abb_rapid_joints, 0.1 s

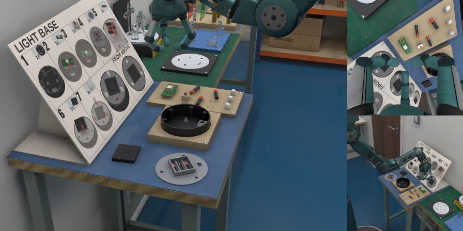R joints 30 30 83 -29 -84 -136, 487 -298 960, 0 0 -100, -20 98 0, 29, tips 0 -23 137, 20 11 137, -20 11 137. Torso joints 769. Base. Camera 485 824 1424, -1 -86 -51, -100 1 0
MoveAbsJ [30.3,29.6,82.6,-28.7,-83.9,-136.4], vmax, fine, tool0;
g_MoveTo 28.8;
Set_thumb [0.0,-22.6,136.5];
Set_index [19.7,11.4,136.8];
Set_middle [-19.7,11.4,136.8];
Set_torso [769.2];
Set_base [0.0,0.0,0.0];

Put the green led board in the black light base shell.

MoveAbsJ [30.3,29.9,83.2,-28.6,-84.7,-136.7], vmax, fine, tool0;
g_MoveTo 28.7;
Set_thumb [0.0,-22.5,136.5];
Set_index [20.2,11.6,136.2];
Set_middle [-20.2,11.6,136.2];
Set_torso [742.9];
Set_base [-0.1,0.0,0.0];
